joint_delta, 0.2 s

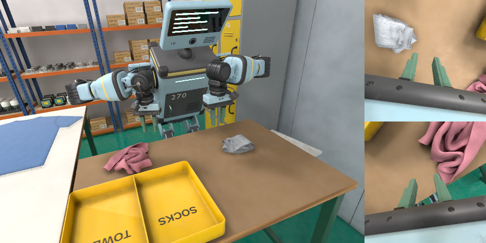R joints 127 65 -83 125 100 -99 86, 415 -289 944, 0 0 -100, -42 -91 -1, 35. L joints 131 7 -86 80 -82 97 -106, 518 -21 963, 0 0 -100, 1 -100 0, 30. Torso joints 346. Base. Camera 1183 -400 1333, -86 29 -43, 35 94 -6

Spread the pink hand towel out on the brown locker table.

R500501500500500500499500 L500499500499500500500500 B490470500
